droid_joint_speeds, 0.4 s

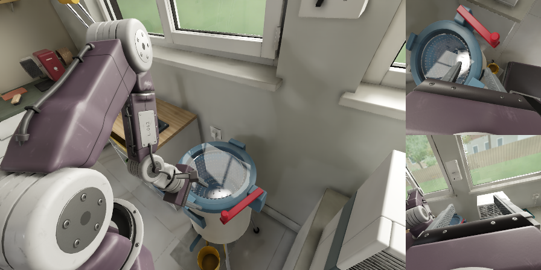R joints 28 9 126 76 94 45, 372 -67 1351, 25 96 -12, 97 -26 0, 110. L joints 103 66 144 151 47 -83, 97 440 870, 30 30 -91, 0 -95 -31, 64. Torso joints 790. Camera 277 175 1438, -33 65 -68, 93 34 -12

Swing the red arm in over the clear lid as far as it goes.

[0.00, 0.00, 0.00, 0.00, 0.00, 0.00, 0.00, -0.43, -0.24, 0.00, -0.23, -0.27, 1.26, 0.42, 0.000]
